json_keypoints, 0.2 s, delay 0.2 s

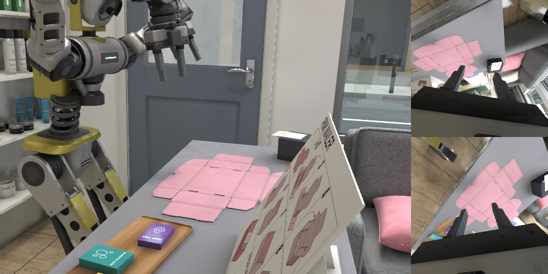R 374 -158 290, 16 8 -98, 56 81 15, 55. L 347 107 316, 49 -6 -87, 51 83 23, 64. Base. Camera 705 -1183 392, -22 94 -25, 97 23 3
{"right": {"points": [354.8, -166.9, 408.5, 352.9, -188.0, 284.6, 395.1, -127.3, 296.2]}, "left": {"points": [289.0, 113.5, 420.8, 368.9, 141.5, 325.9, 326.0, 71.9, 306.5]}, "base": [0.0, 0.0, 0.000]}

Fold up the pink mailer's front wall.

{"right": {"points": [326.1, -197.4, 329.0, 346.7, -197.7, 209.2, 380.8, -183.6, 221.3]}, "left": {"points": [301.8, 101.7, 385.1, 407.4, 71.3, 330.1, 371.3, 48.0, 299.1]}}
